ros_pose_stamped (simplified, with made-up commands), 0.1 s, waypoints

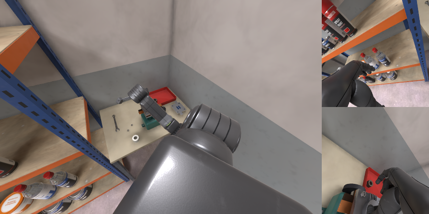R 395 -437 219, -5 -24 -97, 74 -67 13, 37, tips 16 12 114, 15 85 121, 6 44 74, -10 40 66, -22 39 60. L 329 198 142, 0 0 -100, -100 8 0, 96, tips 15 12 123, 21 -106 124, 4 -106 125, -13 -107 122, -28 -104 102. Base. Head -58 47. Camera 32 -68 715, 36 -57 -74, -85 -53 0
right_pose: {position: {x: 0.3951, y: -0.4370, z: 0.2194}, orientation: {x: 0.910, y: 0.396, z: -0.072, w: 0.100}}
right_gripper: {position: 0.0372}
right_thumb: {thumb_x: 0.0156, thumb_y: 0.0122, thumb_z: 0.1137}
right_index: {index_x: 0.0154, index_y: 0.0852, index_z: 0.1214}
right_middle: {middle_x: 0.0061, middle_y: 0.0436, middle_z: 0.0743}
right_ring: {ring_x: -0.0101, ring_y: 0.0400, ring_z: 0.0661}
right_little: {little_x: -0.0216, little_y: 0.0385, little_z: 0.0597}
left_pose: {position: {x: 0.3294, y: 0.1983, z: 0.1425}, orientation: {x: -0.677, y: 0.736, z: -0.002, w: 0.000}}
left_gripper: {position: 0.0960}
left_thumb: {thumb_x: 0.0150, thumb_y: 0.0120, thumb_z: 0.1231}
left_index: {index_x: 0.0211, index_y: -0.1057, index_z: 0.1242}
left_middle: {middle_x: 0.0040, middle_y: -0.1062, middle_z: 0.1253}
left_ring: {ring_x: -0.0126, ring_y: -0.1069, ring_z: 0.1215}
left_little: {little_x: -0.0282, little_y: -0.1044, little_z: 0.1022}
base: {forward: 0.0000, left: 0.0000, turn_left: 0.000}
head: {pan: -1.013, tilt: 0.827}

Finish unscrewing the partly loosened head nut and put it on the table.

right_pose: {position: {x: 0.4010, y: -0.4371, z: 0.2055}, orientation: {x: 0.881, y: 0.459, z: -0.093, w: 0.065}}
right_gripper: {position: 0.0182}
right_thumb: {thumb_x: 0.0167, thumb_y: 0.0256, thumb_z: 0.1062}
right_index: {index_x: 0.0166, index_y: 0.0710, index_z: 0.1077}
right_middle: {middle_x: 0.0061, middle_y: 0.0434, middle_z: 0.0743}
right_ring: {ring_x: -0.0101, ring_y: 0.0400, ring_z: 0.0660}
right_little: {little_x: -0.0223, little_y: 0.0386, little_z: 0.0596}
left_pose: {position: {x: 0.3296, y: 0.1979, z: 0.1425}, orientation: {x: -0.676, y: 0.737, z: -0.003, w: 0.000}}
base: {forward: -0.0001, left: -0.0001, turn_left: 0.000}
head: {pan: -0.996, tilt: 0.826}
